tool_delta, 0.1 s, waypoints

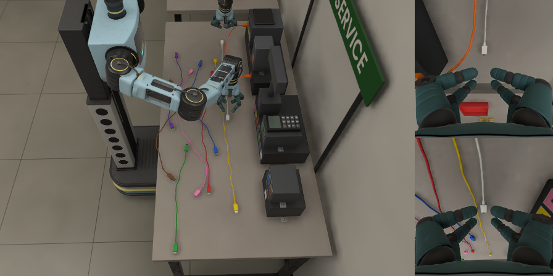R 102 1215 923, -2 97 -26, 100 0 -5, 17, tips 19 -17 109, 19 17 109, -19 21 131, -19 -21 131. L 88 1149 1389, -1 97 26, -100 0 -2, 17, tips 19 17 109, 19 -16 109, -19 -21 131, -19 21 131. Base. Camera 1270, 0 85 53, 100 -1 0

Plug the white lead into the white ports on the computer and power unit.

R510500536498500497501t500500500i500500500m500500499r500500500 L522501569500500500501t500500500i500500500m500500500r500500499 B500500500
